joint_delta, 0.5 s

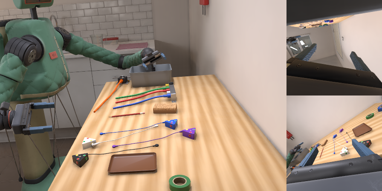R joints -23 31 63 117 -74 62 -24, 452 -736 149, 94 33 -7, 27 -88 -39, 110. L joints 50 41 -54 114 92 -23 131, 762 -24 172, 34 -94 -7, 87 29 39, 110. Torso joints 585. Camera 961 -1620 524, -17 93 -32, 99 15 -8

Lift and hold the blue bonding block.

R500497499499500501496500 L496500501499501500495500 T521
